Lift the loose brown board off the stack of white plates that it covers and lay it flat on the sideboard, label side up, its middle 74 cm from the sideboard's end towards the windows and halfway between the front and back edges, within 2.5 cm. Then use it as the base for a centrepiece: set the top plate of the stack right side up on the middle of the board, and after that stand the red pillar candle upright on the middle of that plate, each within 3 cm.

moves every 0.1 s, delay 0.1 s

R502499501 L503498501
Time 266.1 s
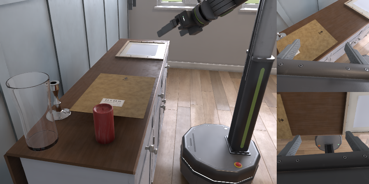C528 R493543566500600500512500599110e557515591 L531551462442557558576513564110e622477419

R502501501 L503499501
R502506501e498504500 L502504500e500509500
R502513501e498512500 L502511500e499515500
R502519501e498517500 L502518501e500523500
R501523501e499519500 L502522501e503531501
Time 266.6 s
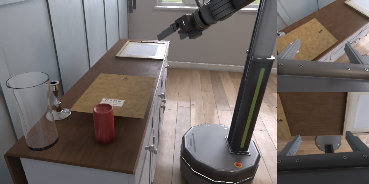C528 R493549566500600500512500599110e557520591 L532557462442557558576513564110e623483419

R501525501e500520500 L502523500e504534501
R502521501e499518500 L502520500e502528501
R502518501e499517500 L503518501e500523500
R502518502e498517500 L503517501e500521500
R502519502e498517500 L502517501e500522500
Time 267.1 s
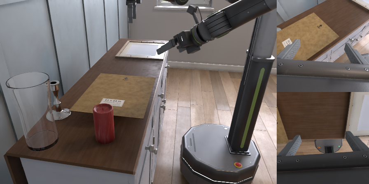C528 R493560566500600500512500599110e558530591 L532569462442557558576513564110e624495419

R502519501e498517500 L502517501e500522500
R501518501e498517500 L502517500e499521500
R501519501e498517500 L502518500e500523500
R502519501e498517500 L502518501e500522500
R502519501e499518500 L502518501e500522500
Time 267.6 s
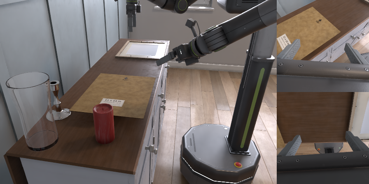C528 R493572566500600500512500599110e558543591 L531581462442557558576513564110e624508419

R502516501e498517500 L502516501e498517500
R502511501e497514500 L502510500e494507499
R501505501 L503503500e496501499
L503499501e499502500
hold
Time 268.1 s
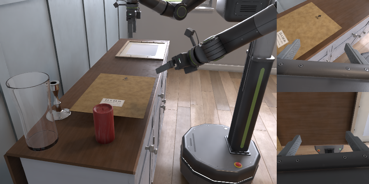C528 R493578566500600500512500599110e557550591 L531586462442557558576513564110e622512419

hold
hold
R497501505498500503500 L502501497504496499490
R492502510497500507500 L501505494509492497478
R491502516497501508500 L501507493512490495500
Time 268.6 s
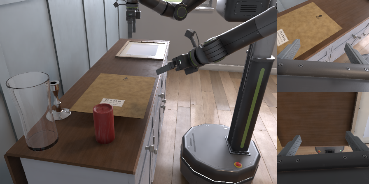C528 R492578568497600498512502599110e557550592 L531587461440555558573509567110e623513419

R491502520497501509500 L502507493513489495466
R492503525497501510500 L502508493514489495500
R494502528497501510500 L501508493514489495477
R496502531498501510500 L500508492514490495500
R498502534499500510500 L500508492515490495488
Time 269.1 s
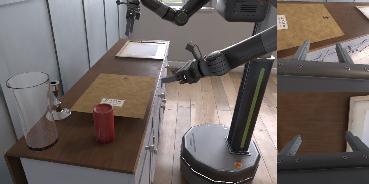C528 R487580582477597493513511599110e562561600 L531593456433545558556480580064e631529422

R501502536500501510500 L500508492515490495500
R504501536500501511500 L501509493515491495490
R507500536501501510500 L500509493515491495500
R509500536503501509500 L500508493515491495495
R510499533503500509500 L499508493515492496500
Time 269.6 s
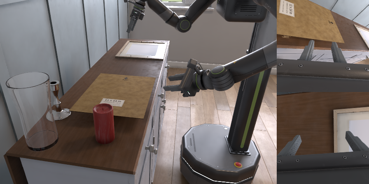C528 R488580599461592494512512599110e569571608 L530598452427536558540454579037e633539425

R511498531503500509500 L499509492515493496500
R512498528504500507500 L499509492516493495500
R512498524504500506500 L499509493516493495500
R511498519503501505500 L498509493516493495500
R509498515502501504500 L498509494516494495500
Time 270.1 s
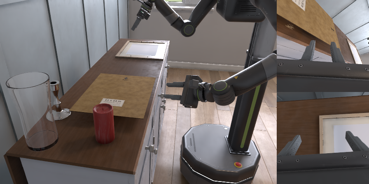C528 R494579615447585500511507599110e579580617 L529604447421524557523426563037e633552431

R506499509501500502500 L498509494516494495500
L497509494517494496500
L496509494517495496500
L496509494517495495500
L495508495517495495500
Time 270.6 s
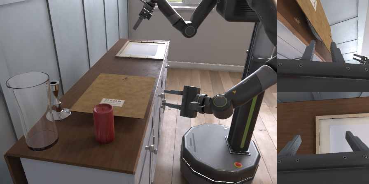C528 R496579617446584501510506599110e580581618 L527609444417513554510408537037e629562437

R501499501 L493507497517496496500
L492506499517497496500
L491505501517497496500
L491503502515497497500
L493501502512498497500
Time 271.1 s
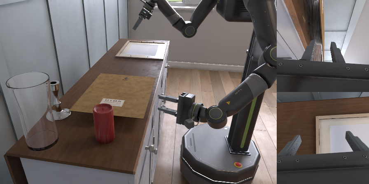C528 R495579617446584501510506599110e580581618 L521613443414502551502400506037e622569443

L496500502507499498500
hold
hold
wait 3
R502499501 L502498501
R502499502 L502497501
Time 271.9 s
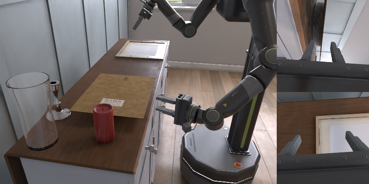C528 R496579617446584501510506599110e580581618 L520613443414500551500400500037e620570444

hold
hold
hold
L494499505
L486500510
L480500514
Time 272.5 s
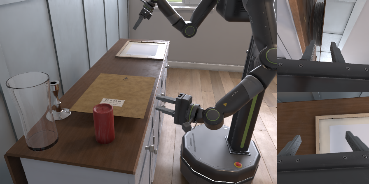C528 R496579618446584501510506599110e580581619 L518613444414500551500400500037e619571445

L478500515
L481500513
L486500510
L493499506
hold
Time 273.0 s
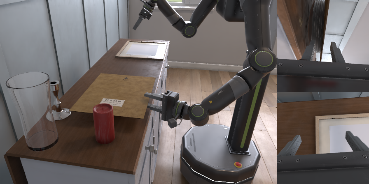C528 R496579618446584501510506599110e580581619 L508614451414500551500400500037e612574448

hold
L502499500500500500463
hold
hold
hold
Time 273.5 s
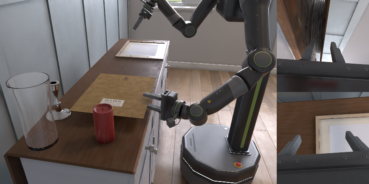C528 R496579618446584501510506599110e580581619 L508614451414500551500400500036e612574448

hold
hold
hold
hold
L501497501
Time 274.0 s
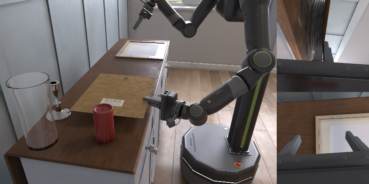C528 R496579618446584501510506599110e580581619 L508614451414500551500400500002e612574448

L501490501
L501482501
L501478502
L502480502
L501487501
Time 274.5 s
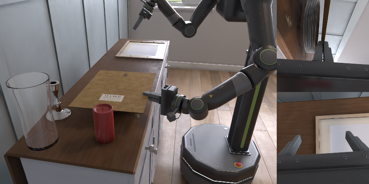C528 R496579618446584501510506599110e580581619 L508607451414501551499400500001e616571445

hold
hold
hold
L502496511
L503495521
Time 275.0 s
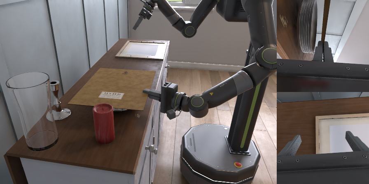C528 R496579618446584501510506599110e580581619 L508605452414501551499400500001e618570444

R502499501 L504495533500500500500
L504494542500500499500
L503494547500500498500
L503495549500501498500
L502497550500501498500
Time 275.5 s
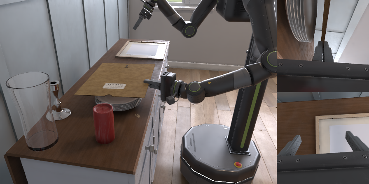C528 R496579618446584501511506599110e580581619 L509603475414505550495400501001e625575450

L502498551500501498500
L501499551500500498500
L500500550500500498500
L499501550500501497500
L499502550500501497500
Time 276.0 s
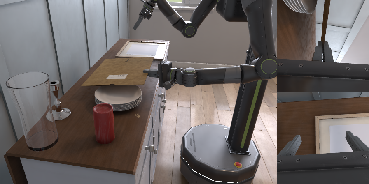C528 R496579618446584501511506599110e580581618 L508604499414511550489401502001e628584463

L498504550500500497500
L497505550500500497500
L497507546499501497500
L497509539499501497500
L499513525500500498500
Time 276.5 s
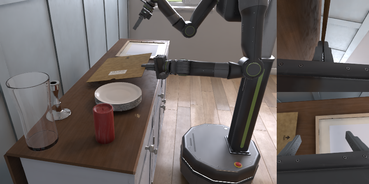C528 R496579618446584501511506599110e580581618 L506608527415519550480402504001e626595492

L500514511500500498540
L501509503500500499540
L501502500500500501540
L501500500500500500540
L501499500500500500540
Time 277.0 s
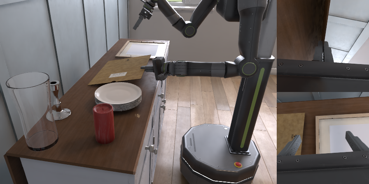C528 R496579618446584501510506599110e580581618 L506613530416520550479402504013e625596496

L501499500500500500531
hold
hold
L501499500499500499500
L500503501498500494500
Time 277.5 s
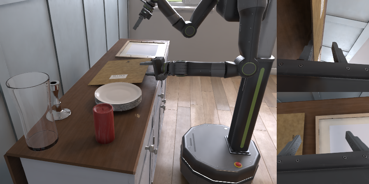C528 R496579618446584501510506599110e580581618 L506613530416521550478402504044e625596496

L500506501498500488500
L499508501497500484500
L499509500497500482500
L500508500497500481500
L501508500496500481500
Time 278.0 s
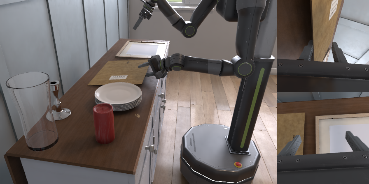C528 R496579618446584501510506599110e580581618 L505617530425544549454412508044e620596495

L502507500496500482500
L504505500497500482500
L506504499497500482500
L508503499497500482500
L512501499497500485500
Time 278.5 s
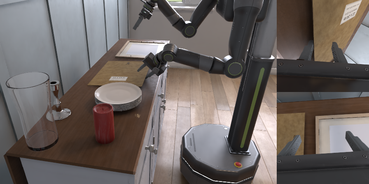C528 R496579618446584501510506599110e580581618 L507621530445571545426434513044e609595494

L514500498498500489500
L510500499499500494500
hold
hold
hold
hold
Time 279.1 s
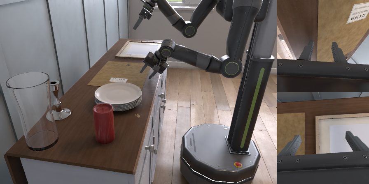C528 R496579618446584501510506599110e580581618 L511621529456579543417446515044e606595494

L501491496499500500500
L502482490497499500497
L501474480496498501500
L500471469495498501500
L499474460494498500500
